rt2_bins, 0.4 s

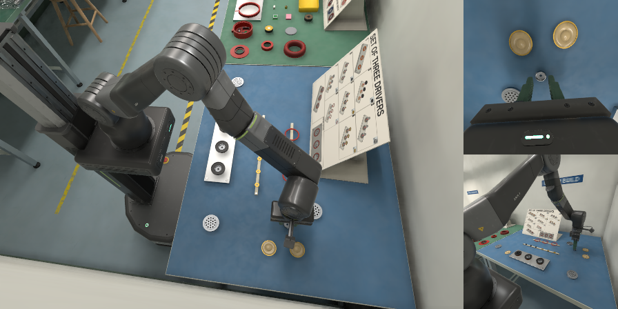R 624 -243 33, 0 0 -100, -100 0 0, 31. Base. Camera 551 -449 840, -14 46 -88, 99 13 -9

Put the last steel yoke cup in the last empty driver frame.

0 128 127 117 128 128 128 183 128 128 128
